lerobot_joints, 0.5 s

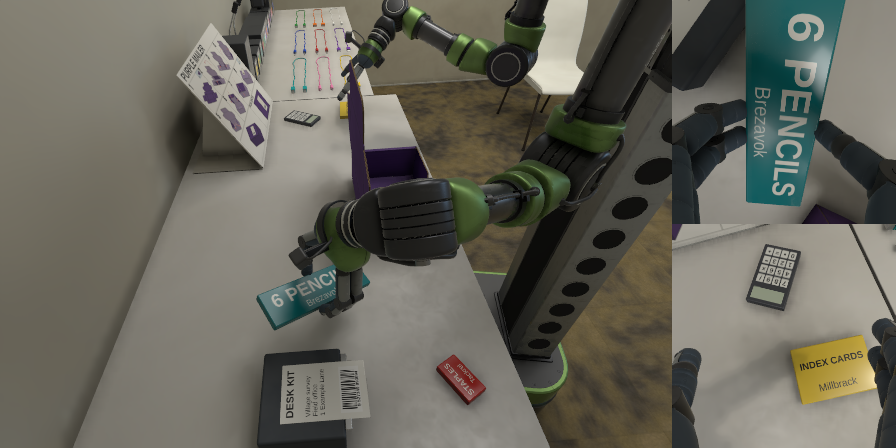R joints 29 -4 112 51 -94 58, 524 -321 116, 61 -2 -79, -2 -100 2, 126, tips 0 -76 145, 12 74 147, -12 74 147. L joints 44 2 109 54 -93 97, 481 440 123, 34 0 -94, 65 -72 24, 49, tips 0 32 145, 12 -35 146, -12 -35 146. Torso joints 708. Base. Camera 396 777 571, 12 -72 -68, -99 -13 -3
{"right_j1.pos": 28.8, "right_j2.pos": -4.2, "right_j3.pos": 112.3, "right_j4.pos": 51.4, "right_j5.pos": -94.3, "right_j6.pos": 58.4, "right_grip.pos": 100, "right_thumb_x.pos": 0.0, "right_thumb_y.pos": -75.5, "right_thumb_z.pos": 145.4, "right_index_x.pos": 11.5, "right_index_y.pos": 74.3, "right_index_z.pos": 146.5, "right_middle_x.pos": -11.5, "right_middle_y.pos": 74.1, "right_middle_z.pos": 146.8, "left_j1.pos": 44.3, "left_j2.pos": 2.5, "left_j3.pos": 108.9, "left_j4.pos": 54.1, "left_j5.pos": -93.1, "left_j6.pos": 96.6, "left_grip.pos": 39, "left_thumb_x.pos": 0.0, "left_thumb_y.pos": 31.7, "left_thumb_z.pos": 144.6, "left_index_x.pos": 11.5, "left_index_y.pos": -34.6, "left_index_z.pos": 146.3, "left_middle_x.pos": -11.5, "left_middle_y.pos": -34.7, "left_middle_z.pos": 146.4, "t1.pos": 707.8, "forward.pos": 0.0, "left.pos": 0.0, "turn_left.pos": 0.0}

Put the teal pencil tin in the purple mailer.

{"right_j1.pos": 28.7, "right_j2.pos": -4.2, "right_j3.pos": 112.3, "right_j4.pos": 51.3, "right_j5.pos": -94.3, "right_j6.pos": 58.5, "right_grip.pos": 100, "right_thumb_x.pos": 0.0, "right_thumb_y.pos": -75.5, "right_thumb_z.pos": 145.4, "right_index_x.pos": 11.5, "right_index_y.pos": 73.9, "right_index_z.pos": 146.6, "right_middle_x.pos": -11.5, "right_middle_y.pos": 74.0, "right_middle_z.pos": 146.9, "left_j1.pos": 44.2, "left_j2.pos": 2.6, "left_j3.pos": 108.8, "left_j4.pos": 54.1, "left_j5.pos": -93.1, "left_j6.pos": 96.6, "left_grip.pos": 27, "left_thumb_x.pos": 0.0, "left_thumb_y.pos": 12.8, "left_thumb_z.pos": 139.7, "left_index_x.pos": 11.5, "left_index_y.pos": -19.2, "left_index_z.pos": 143.4, "left_middle_x.pos": -11.5, "left_middle_y.pos": -18.3, "left_middle_z.pos": 143.4, "t1.pos": 707.8, "forward.pos": -12.4, "left.pos": -93.2, "turn_left.pos": 16.4}
